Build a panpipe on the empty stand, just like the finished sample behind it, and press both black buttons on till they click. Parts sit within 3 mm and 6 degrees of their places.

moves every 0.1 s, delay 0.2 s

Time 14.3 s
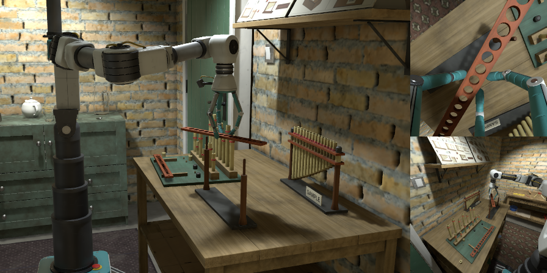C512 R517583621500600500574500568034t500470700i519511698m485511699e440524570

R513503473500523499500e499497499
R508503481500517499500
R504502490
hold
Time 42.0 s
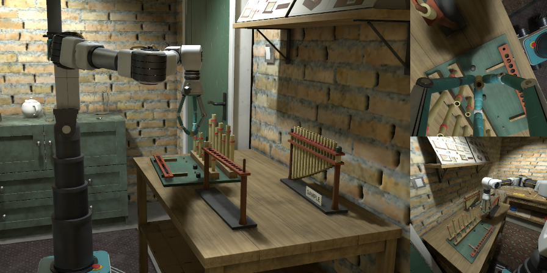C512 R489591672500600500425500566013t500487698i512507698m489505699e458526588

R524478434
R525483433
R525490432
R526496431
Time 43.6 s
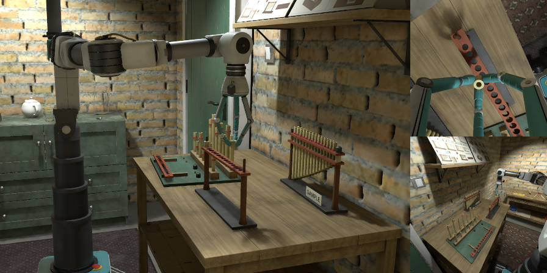C512 R523582582499600501425499566013t500487698i512506698m489506699e432519564

R511500467
R505500481
hold
hold
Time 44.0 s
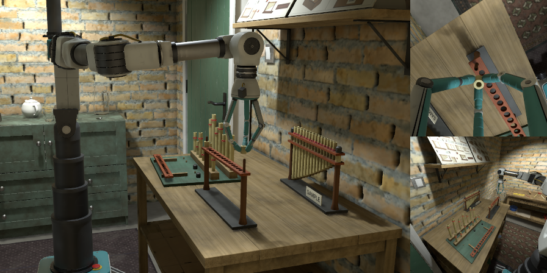C512 R529582567499600501425499566013t500487698i512506698m489506699e436519567

hold
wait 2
R498501500
R498503498501500500500i489495496
R498504496
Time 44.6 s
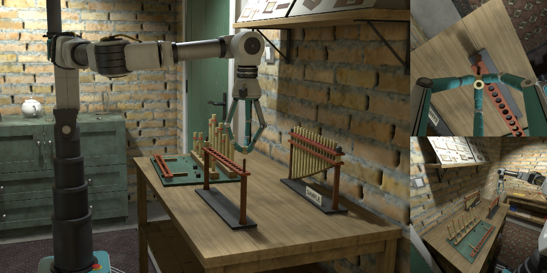C512 R529582565500600500425500566013t500487698i512506698m489506699e436519567

R498505495502500499500
R498505496
R498506497
R498507499
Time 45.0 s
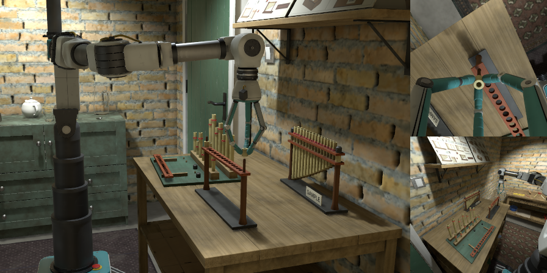C512 R529584564500600502425499566013t500487698i512507698m489506699e436519567

R498507500
R498507501500500500500
R498507501
R498507501
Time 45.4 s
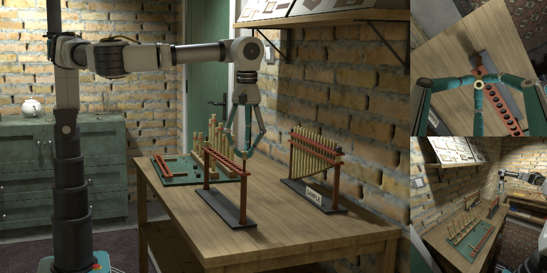C512 R529586563501600502425499566013t500487698i512507698m489506699e436520566

R499507501
R499507501
R498507501
R498507501
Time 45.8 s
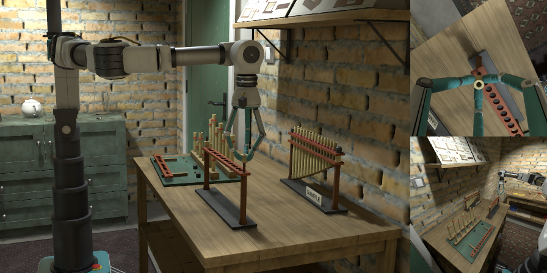C512 R529588563500600502425499566013t500487698i512507698m489506699e435520566

R498507501
R499507501
R499507501
R499507501t500507498i490493496m512494495
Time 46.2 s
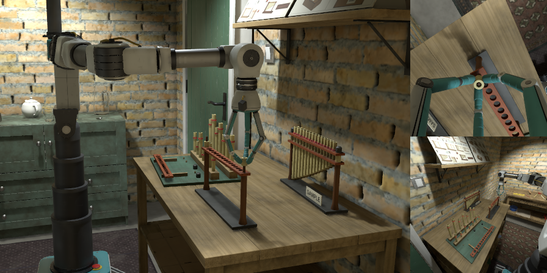C512 R529590563500600502425499566013t500487698i512507698m489506699e435521566

R498507501
R498508501
R498508500
R498508500
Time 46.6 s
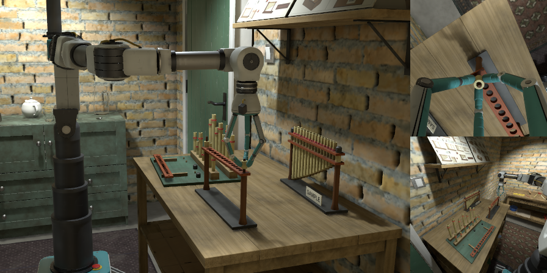C512 R529593563500600502425499566013t500487698i512506698m490506699e435521566

R499507501
hold
hold
Ri488495496m510493496
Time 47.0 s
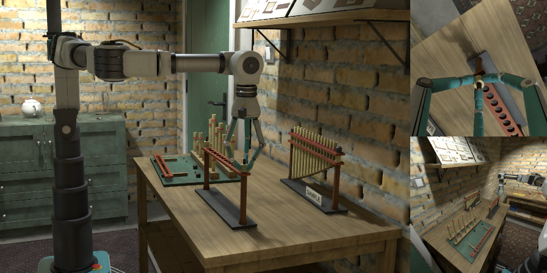C512 R529595563500600502425499566013t500487698i512506698m490506699e435522566

hold
hold
Rt500504499i494497498m505497498
Rt500499500i500499500m501500500
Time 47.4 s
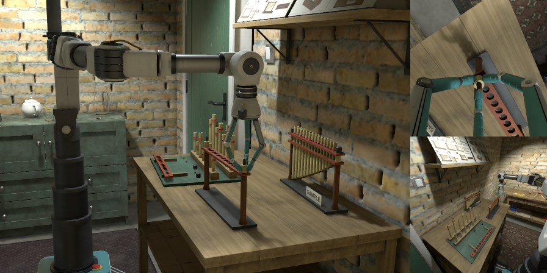C512 R529595563500600502425499566013t500487698i512507698m490506699e435522566

Ri501500500m500501500
Rt500498500i502500500m499501500
Rt500498500i502501500m498501500
Rt500497500i502501500m498501500
Ri502501500m497502500
Rt500497500i502501500m496502500
Ri501502500m496502500
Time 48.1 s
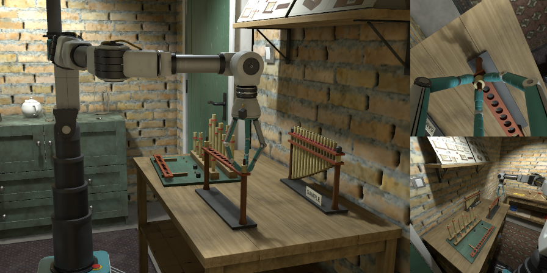C512 R529595563501600502425499566020t500484699i515508699m487508699e436522567

Rt500498500
R498495501t500499501i501501501
R497486502t500499501
R495476506500502500500t500493500i506503500m494503500
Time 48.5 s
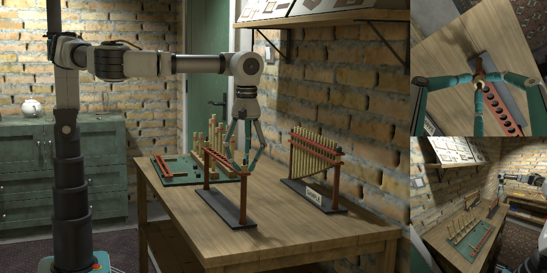C512 R529595563501600502425499566027t500481699i517510699m483510699e436522566

R491468515500506500500t500488500i510506500m489506500e497489497
R486469527500511500500t500487500i511507500m489507500
R480476539500516500500
R473486550500521500500m497502500
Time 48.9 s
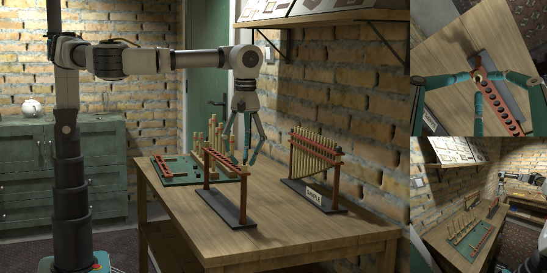C512 R528589565501600502427499568040t500473699i523513699m477513699e434521566

R469493559501525501500
R467498564501527501500
R466500567501528501500
R465500567501529501500
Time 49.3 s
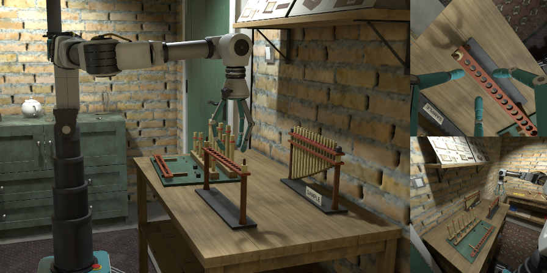C512 R523583577501600502440500580056t500465699i529517700m470517699e429518562

R465500568501529501500
R465501567501529501500
R465501568501529501500
R465501568501529501500e510499505
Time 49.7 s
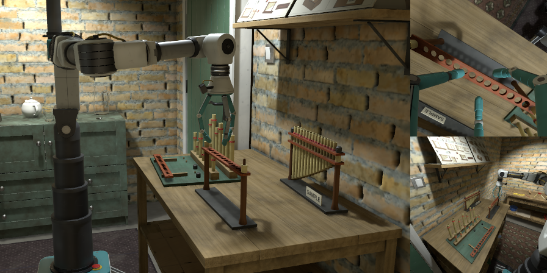C512 R511583601502600502471499596057t500465699i530517700m470517699e426519561

R465501568501529501500e514497508
R465501567501529501500e517500511
R465501567501529501500e522501515
R466506566501528501500
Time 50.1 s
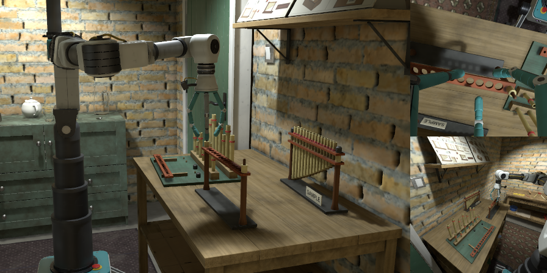C512 R500583623502600501503499600057t500465699i530517700m470517699e429519562

R467515564500527501500
R468525562500527501500
R469531560501526501500
R469535559501526500500e528514526
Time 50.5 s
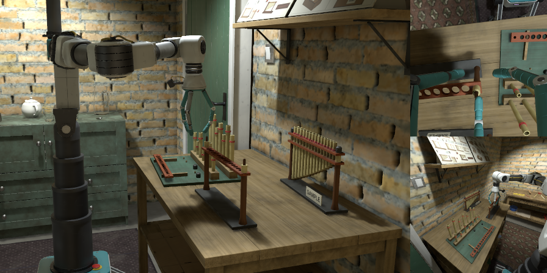C512 R490585644502600501534499594057t500465699i530517700m470517699e438520568

R469536558501525500500
R469537559500525500500
R470537559500525501500
R470538559501525501500
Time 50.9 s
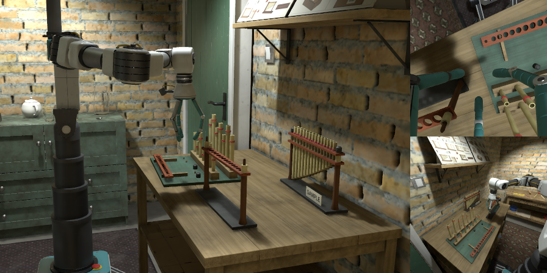C512 R481595663501600500560499580057t500465699i530517700m470517699e448525578

R470538558501525500500
R469537558501525500500
R469537559500525500500
R471536557500524500500e517531551
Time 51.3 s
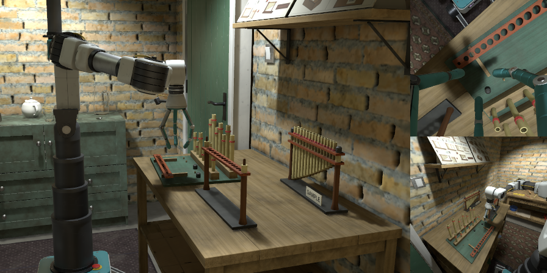C512 R473606680500600500577500563057t500465699i530517700m470517699e459535592

R473534552500522500500e513527548
R477528544501519500500e507524539
R481521533501514500500
R487514521501510500500
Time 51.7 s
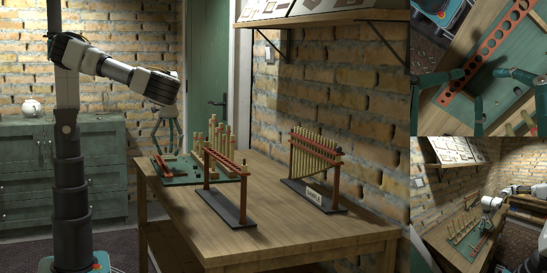C512 R463619701500600499593500537057t500465699i530517700m470517699e466546610

R493508511
hold
hold
hold
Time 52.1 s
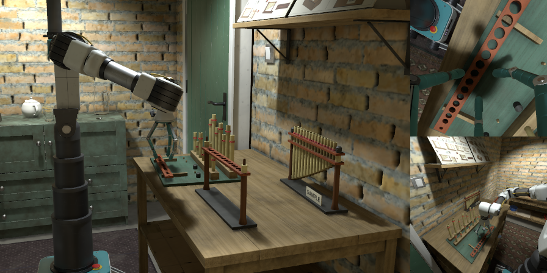C512 R458625709500600500597500524057t500465699i530517700m470517699e466552619

R499500501
R499501501
R499506501
R498513500
R498518500
R498520500
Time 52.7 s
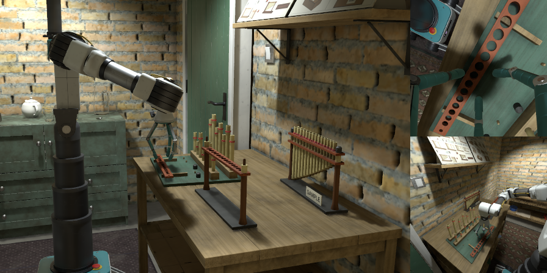C512 R458625710500600500597500524057t500465699i530517700m470517699e466552619

R498518500
R499515501
R499510501
hold
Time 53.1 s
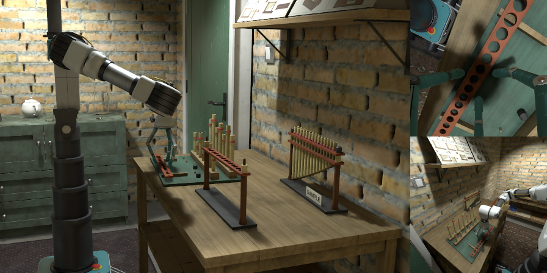C512 R458631709500600500597500524057t500465699i530517700m470517699e465555619

hold
Rt500503500i498498500m502499500
Rt500505500i496497500m504497500
Rt500505500i496497500
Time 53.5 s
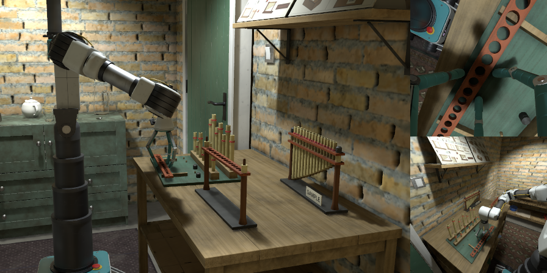C512 R458633709500600500597500524057t500465699i530517700m470517699e464556619

Rt500505500i495498500m504497500
Rt500505500i495498500m504498500
Rt500500501i495497500m504498500
Rt500499500i496497500m499500500
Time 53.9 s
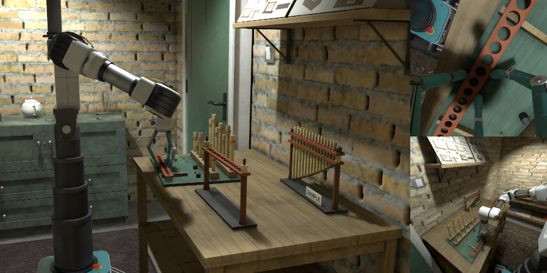C512 R458633710500600500597500524047t500470699i526515700m474515699e464556619

Ri495496500m499500500
Ri495496500
Rt500505499i497497499m504498499
Rt500508498i496496497m507496498
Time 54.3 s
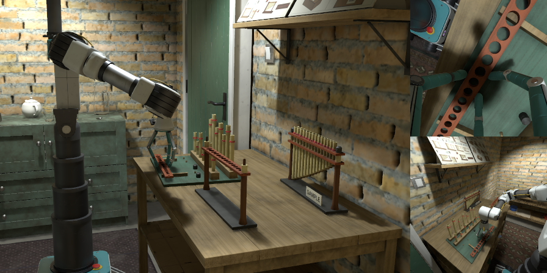C512 R458633710500600500597500524043t500470700i520513700m475514700e464556619

hold
Ri496495498
Rm502496500
Rm501496500
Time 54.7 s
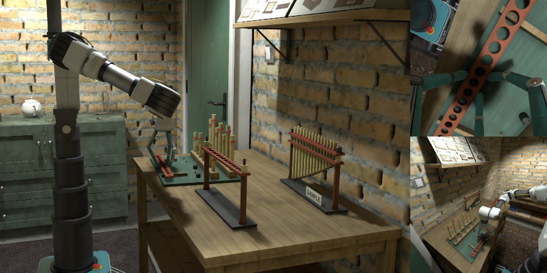C512 R458633710500600500597500524038t500472699i518513699m480513698e464556619

Ri497494499
hold
R499496500
R500488499
